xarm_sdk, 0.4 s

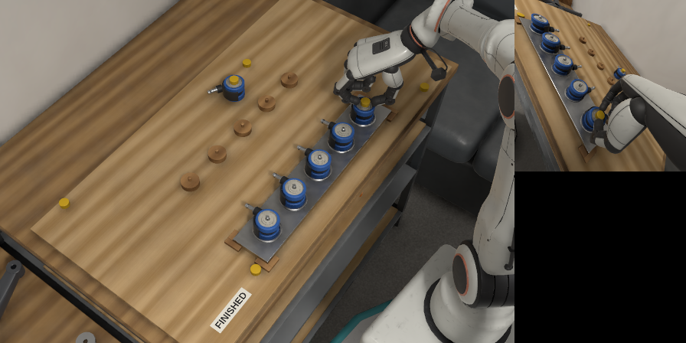R 511 -227 69, 0 0 -100, 79 62 0, 10, tips 24 43 154, 25 87 156, 9 61 100, -14 58 89, -30 56 81. Base. Camera 5 650 1190, 40 -41 -82, -72 -69 -1
arm.set_servo_cartesian([511.5, -227.0, 69.5, 179.9, 0.2, 128.2])
arm.set_gripper_position(61)
arm.move_thumb(23.7, 43.2, 154.4)
arm.move_index(25.3, 87.3, 155.8)
arm.move_middle(9.1, 61.4, 99.6)
arm.move_ring(-13.8, 58.1, 88.6)
arm.move_little(-29.9, 55.8, 80.5)
base.move(0.0, 0.0, 0.0)

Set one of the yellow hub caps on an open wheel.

arm.set_servo_cartesian([511.4, -227.5, 71.5, 179.9, 0.2, 128.2])
arm.set_gripper_position(121)
arm.move_thumb(23.7, 38.6, 154.4)
arm.move_index(23.4, 97.3, 156.2)
arm.move_middle(9.1, 61.3, 104.2)
arm.move_ring(-13.7, 57.6, 92.1)
arm.move_little(-30.0, 55.8, 83.9)
